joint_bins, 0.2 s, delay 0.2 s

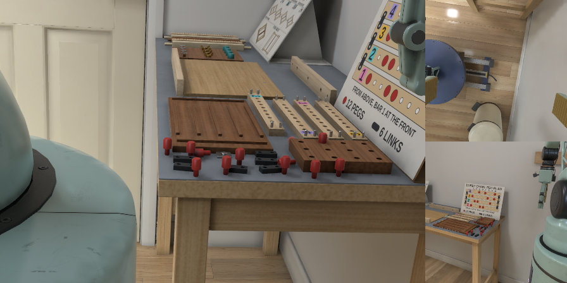R joints 73 18 138 0 24 -73, 172 -459 221, 0 0 -100, 0 -100 0, 176. Torso joints 141. Camera -285 -147 327, 94 -12 -32, -10 -99 6

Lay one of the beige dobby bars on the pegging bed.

128 126 127 128 130 128 255 116
